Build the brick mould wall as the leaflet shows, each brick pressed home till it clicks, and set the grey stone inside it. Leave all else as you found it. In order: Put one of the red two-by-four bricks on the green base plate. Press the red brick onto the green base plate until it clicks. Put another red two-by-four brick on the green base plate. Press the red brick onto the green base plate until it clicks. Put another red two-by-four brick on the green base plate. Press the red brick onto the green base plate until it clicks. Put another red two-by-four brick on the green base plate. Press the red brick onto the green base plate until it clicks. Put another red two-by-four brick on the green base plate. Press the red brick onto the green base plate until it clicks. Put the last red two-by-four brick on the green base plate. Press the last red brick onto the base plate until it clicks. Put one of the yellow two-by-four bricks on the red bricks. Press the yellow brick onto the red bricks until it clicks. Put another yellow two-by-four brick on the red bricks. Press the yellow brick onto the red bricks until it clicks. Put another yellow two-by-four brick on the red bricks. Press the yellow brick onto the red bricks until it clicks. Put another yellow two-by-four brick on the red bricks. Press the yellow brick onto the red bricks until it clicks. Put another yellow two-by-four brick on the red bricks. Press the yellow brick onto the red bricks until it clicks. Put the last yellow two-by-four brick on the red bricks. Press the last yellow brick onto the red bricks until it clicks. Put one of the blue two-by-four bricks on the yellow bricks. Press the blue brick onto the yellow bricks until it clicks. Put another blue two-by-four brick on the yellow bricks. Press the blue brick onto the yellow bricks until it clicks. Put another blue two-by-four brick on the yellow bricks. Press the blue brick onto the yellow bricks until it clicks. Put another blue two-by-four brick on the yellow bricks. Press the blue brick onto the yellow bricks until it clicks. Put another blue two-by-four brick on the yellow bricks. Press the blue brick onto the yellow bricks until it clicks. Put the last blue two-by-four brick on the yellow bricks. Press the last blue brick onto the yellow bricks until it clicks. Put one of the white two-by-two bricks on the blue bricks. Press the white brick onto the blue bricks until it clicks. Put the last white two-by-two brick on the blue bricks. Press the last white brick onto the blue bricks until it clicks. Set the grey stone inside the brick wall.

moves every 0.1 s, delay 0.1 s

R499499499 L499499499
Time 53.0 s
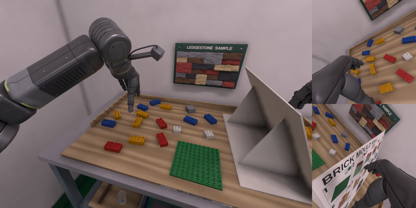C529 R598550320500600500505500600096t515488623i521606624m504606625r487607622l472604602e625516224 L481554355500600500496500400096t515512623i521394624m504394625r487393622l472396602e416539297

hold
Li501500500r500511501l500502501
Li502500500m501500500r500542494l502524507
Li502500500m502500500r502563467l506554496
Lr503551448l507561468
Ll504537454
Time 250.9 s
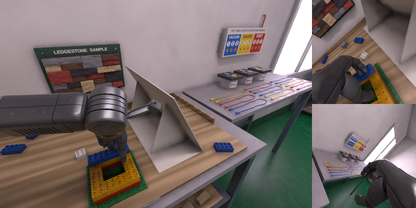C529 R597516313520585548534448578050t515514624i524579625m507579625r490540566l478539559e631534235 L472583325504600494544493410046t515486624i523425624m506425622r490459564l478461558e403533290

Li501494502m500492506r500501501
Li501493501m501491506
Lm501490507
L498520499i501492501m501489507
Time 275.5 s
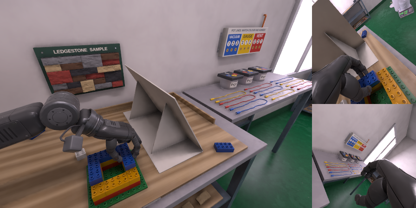C529 R597517313520585548534448578050t515514624i524579625m507579625r490540566l478539559e632534234 L478585322509600500410508458027t515475624i523433625m506433625r490458556l478458551e383551277

L499499500t501500500i500501500m500501500
Lt500501500i500499500m500499500
L499497499t500501500i500498500m500498500
L499493499t499501500i500497500m500497500
L499487499500500501500t500502500i500497500m500497500
L499484498498499507500t500508500i500492500m500491500r500500503l500501503
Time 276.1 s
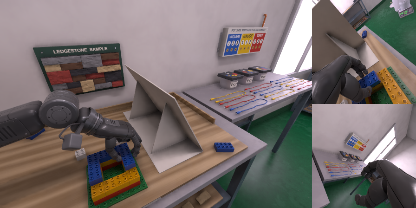C529 R597517313520585548534448578050t515514624i524579625m507579625r490540566l478539559e632534234 L477584322509600500410508458032t515477624i524430625m506430626r490458556l478458551e383551277

L496484496497499513500t500508500i500492500m500491500r500501504
L487490492497499513500r500502507l501502506
L478498488498499510500i500497500l500501504
L482509490r500500504l500500503
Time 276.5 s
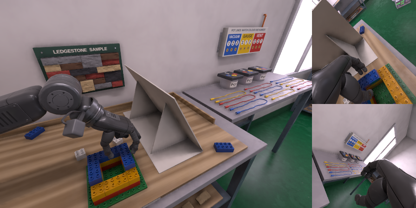C529 R597517313520585548534448578050t515514624i524579625m507579625r490540566l478539559e631534234 L473579320494600496410493457048t515485624i524422625m506421626r490459562l478460555e386545279

L491517495r500500502l500500502e494503494
L498523498r500500502e496506497
L499525499499500501500m500499500
L498524499r500500502l501500501
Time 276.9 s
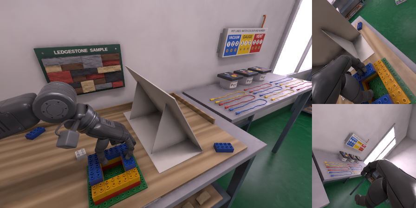C529 R597517313520585548534448578050t515514624i524579625m507579625r490540566l478539559e632534234 L471583319493600498410493456047t515485624i523423625m506423624r490460565l478460558e383546277

Li500496501m501496502
Li501494502m501495503
Li501493502m501495504l500501501
Lm501494504
